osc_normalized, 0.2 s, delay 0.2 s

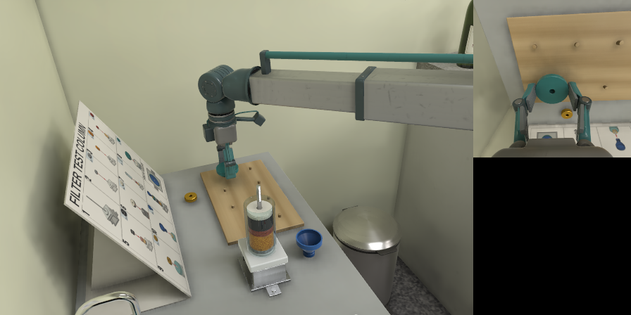R 704 580 50, 0 0 -100, -100 0 0, 56. Camera -158 760 600, 84 -20 -51, -28 -96 -8

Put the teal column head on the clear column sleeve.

[-0.234, 0.012, 0.184, 0.000, 0.000, 0.000, 0.06]
